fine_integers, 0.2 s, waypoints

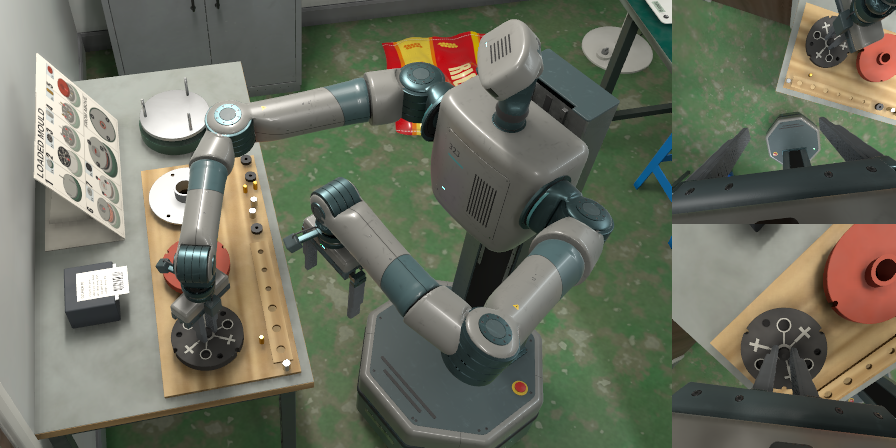R 708 -167 55, 0 0 -100, -96 -28 0, 21. L 513 21 293, 0 0 -100, 0 -100 0, 128. Base. Camera 1064 694 1608, -39 -48 -79, -80 60 3
70800,-16684,5546,25130,-18843,42,2119,51259,2065,29259,-31397,2,20,12800,0,0,0

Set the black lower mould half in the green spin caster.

70755,-16659,5423,25124,-18829,27,0,51272,2054,29249,-31398,-1,14,12800,-1,0,0
